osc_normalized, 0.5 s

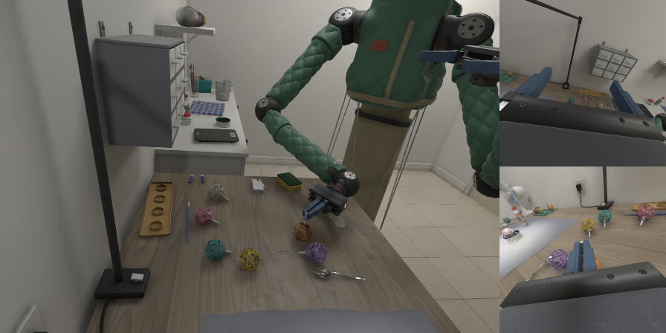R 826 77 91, 98 -14 -16, -14 -99 0, 5. L 803 266 540, 70 -71 -7, -71 -70 5, 110. Camera 1479 322 557, -72 -53 -44, -62 78 10

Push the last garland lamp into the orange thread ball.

[0.013, 0.003, -0.109, -0.008, 0.002, 0.000, 0.99, -0.002, 0.001, 0.001, 0.000, 0.000, 0.000, -1.00]
